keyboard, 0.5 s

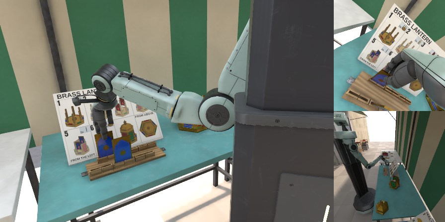R -263 337 737, 0 100 0, -47 0 88, 7, tips 20 43 149, 31 69 150, 8 67 150, -13 49 80. Base. Camera 1240, -2 33 94, 100 6 0

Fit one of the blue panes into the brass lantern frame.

> x7 thumb 1 8 -2 index -1 -5 -1 middle -1 -5 -2 ring 0 0 -2
